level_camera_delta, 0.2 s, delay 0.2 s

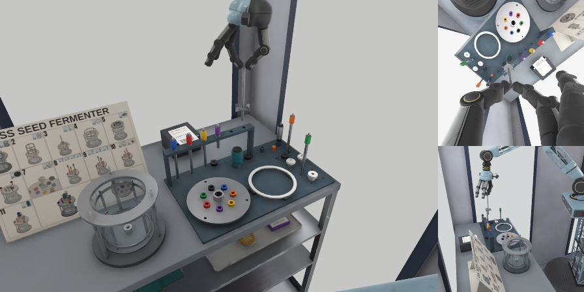R 70 300 841, -7 100 2, -96 -7 26, 2, tips 0 -14 176, 30 98 175, 0 12 178, -30 95 176. Camera 690, -1 58 82, 100 1 0

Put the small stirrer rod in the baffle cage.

R423496430500500500498t500509496i500500500m500487494r500500500
